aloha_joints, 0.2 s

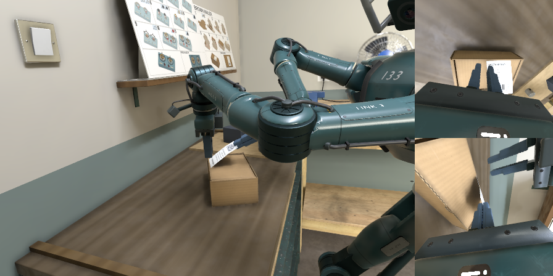R joints 115 12 -121 125 -140 89 -152, 474 -41 935, 89 -6 -45, 45 14 88, 0. L joints 86 15 -70 71 85 -96 62, 550 31 934, 4 -20 -98, 12 -97 20, 15. Torso joints 296. Base. Camera 374 729 1165, 24 -94 -26, -97 -23 -7
[1.502, 0.268, -1.226, 1.237, 1.484, -1.670, 1.076, 0.14, 2.013, 0.205, -2.106, 2.190, -2.439, 1.554, -2.646, 0.00, 0.296, 0.000, 0.000, 0.000]

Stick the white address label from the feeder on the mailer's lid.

[1.511, 0.231, -1.249, 1.215, 1.466, -1.685, 1.116, 0.14, 2.010, 0.193, -2.098, 2.188, -2.423, 1.577, -2.633, 0.00, 0.296, 0.000, 0.000, 0.000]
